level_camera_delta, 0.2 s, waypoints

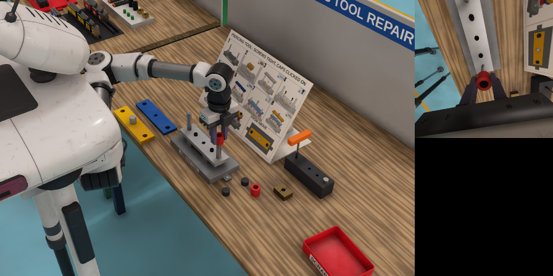R 29 995 1131, 0 100 0, 82 0 57, 29. Base. Camera 1140, 0 66 75, 100 1 0

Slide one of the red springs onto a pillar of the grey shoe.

R500505500500500500472
